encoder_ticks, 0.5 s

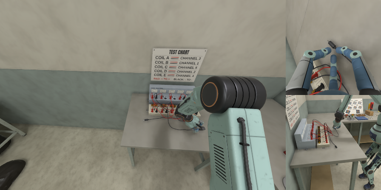R joints 0 37 110 -67 47 -37, 459 -171 41, 4 -67 -74, -5 74 -67, 15, tips 0 -15 146, 14 8 147, -13 8 147. Torso joints 282. Base. Camera 56 215 691, 75 5 -66, 6 -100 0
2051,2465,3298,1286,2582,1625,15,0,-15,146,14,8,147,-13,8,147,282,0,0,2048

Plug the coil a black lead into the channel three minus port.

2074,2497,3286,1258,2565,1645,15,0,-15,146,14,8,147,-13,8,147,282,0,0,2048
